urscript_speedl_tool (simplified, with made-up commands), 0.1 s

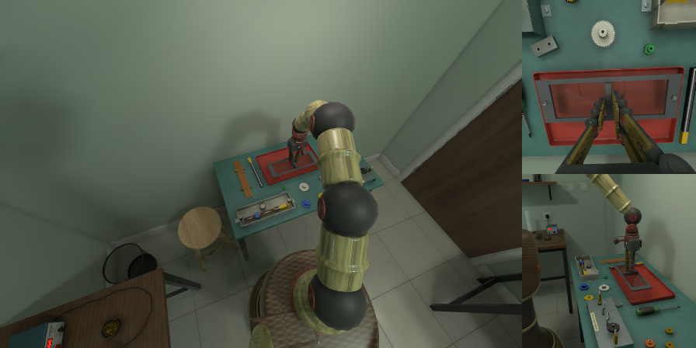R 190 915 697, 1 100 -1, -93 0 -36, 13. Base. Camera 1745, 0 83 55, 100 0 0

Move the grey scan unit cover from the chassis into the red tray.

speedl(in_tool([-0.004, -0.006, 0.067, 0.00, 0.00, 0.00]), a=5)
rq_move(240)
set_base([0.000, 0.000, 0.00])
